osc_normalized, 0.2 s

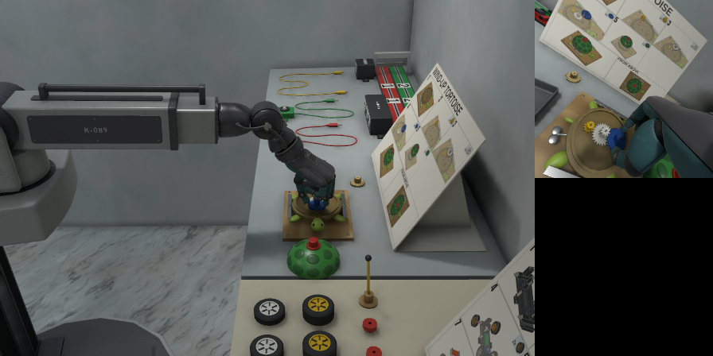R 688 -64 57, -3 6 -100, 93 -35 -5, 12, tips 15 26 122, 15 70 123, 7 36 85, -9 31 76, -18 32 66. Base. Camera 442 -1079 744, 11 85 -51, 99 -16 -5

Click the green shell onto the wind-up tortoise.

[-0.007, -0.009, 0.107, 0.000, 0.000, 0.000, 0.73, 0.000, 0.000, 0.000, 0.000, 0.000, 0.000, 0.000, -0.001, 0.006, 0.000, 0.000, 0.000, 0.000, -0.004, 0.006, 0.000, 0.000, 0.000]
